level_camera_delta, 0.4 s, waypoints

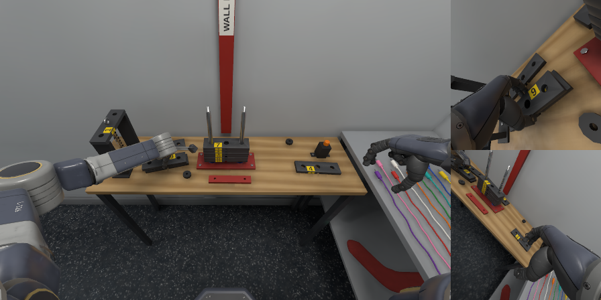R 368 369 260, -1 100 0, -26 0 97, 63, tips 15 8 124, 24 85 125, 6 86 125, -10 40 66, -22 39 60. L -258 628 511, -27 96 -3, 21 3 -98, 49, tips 16 -15 124, 23 -79 125, 6 -79 125, -10 -40 61, -21 -40 55. Base. Head 0 48. Camera 1420, 0 74 67, 100 0 0

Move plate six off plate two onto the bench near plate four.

R500499499500500500501t500499500i500501499m500500500r500500500l500500500 L544471472501514500485t502461488i498520496m500520494r500500497l500499497 B500500500 E500500
